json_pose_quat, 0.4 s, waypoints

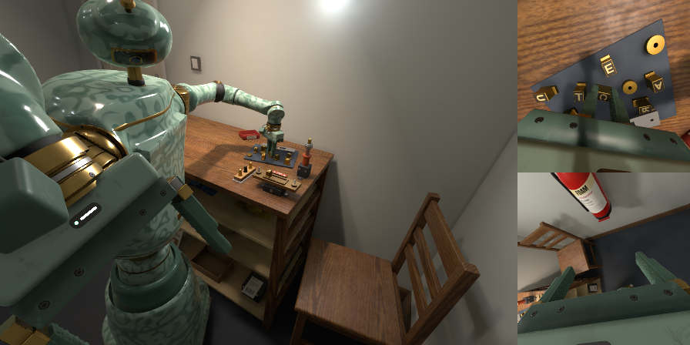R 327 -453 328, 58 -4 -81, -44 -85 -27, 110. L 452 488 36, -1 0 -100, -59 81 1, 21. Base. Camera 390 -574 532, 1 86 -50, 100 3 6
{"right": {"position": [0.327, -0.453, 0.328], "rotation": [0.064, -0.916, 0.263, -0.298], "gripper": 0.110}, "left": {"position": [0.452, 0.488, 0.036], "rotation": [0.005, 0.312, -0.950, -0.003], "gripper": 0.021}, "base": [0.000, 0.000, 0.000]}

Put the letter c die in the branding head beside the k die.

{"left": {"position": [0.454, 0.479, 0.080], "rotation": [-0.035, 0.371, -0.928, -0.007], "gripper": 0.000}}
